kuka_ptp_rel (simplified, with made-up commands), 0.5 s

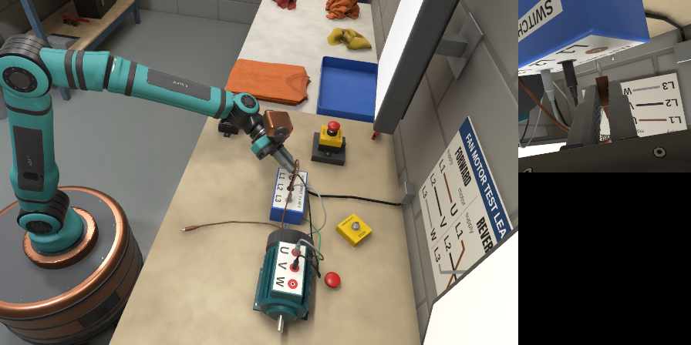R joints -7 12 99 -77 46 97, 904 -54 109, 67 -62 -41, 68 73 0, 10. Camera 744 -739 837, 6 67 -74, 100 -2 6

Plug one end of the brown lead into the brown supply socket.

PTP_REL {A1 -0.11, A2 0.61, A3 1.42, A4 -1.91, A5 -0.33, A6 2.80}
GRIP(0.0)
